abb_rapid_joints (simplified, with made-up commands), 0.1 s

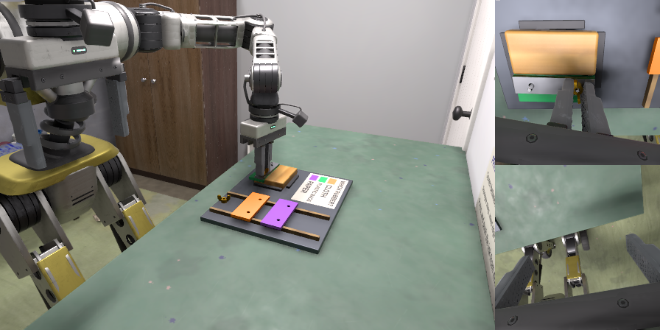R joints 114 57 -94 122 -70 97 -114, 346 -207 244, 0 0 -100, 0 -100 0, 110. L joints 87 55 -103 116 -99 77 -128, 383 217 45, 0 0 -100, -18 -98 0, 11. Torso joints 376. Base. Camera 723 -470 397, -44 80 -41, 87 49 0
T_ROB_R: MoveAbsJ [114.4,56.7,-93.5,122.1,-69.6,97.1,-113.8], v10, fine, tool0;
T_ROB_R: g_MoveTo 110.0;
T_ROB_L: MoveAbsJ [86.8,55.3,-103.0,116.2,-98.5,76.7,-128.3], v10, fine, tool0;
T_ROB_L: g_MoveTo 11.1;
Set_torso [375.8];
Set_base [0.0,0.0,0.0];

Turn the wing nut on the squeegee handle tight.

T_ROB_R: MoveAbsJ [114.4,56.6,-93.5,122.0,-69.6,97.1,-113.8], v10, fine, tool0;
T_ROB_L: MoveAbsJ [86.8,55.3,-103.0,116.0,-98.5,76.7,-130.9], v10, fine, tool0;
T_ROB_L: g_MoveTo 0.0;
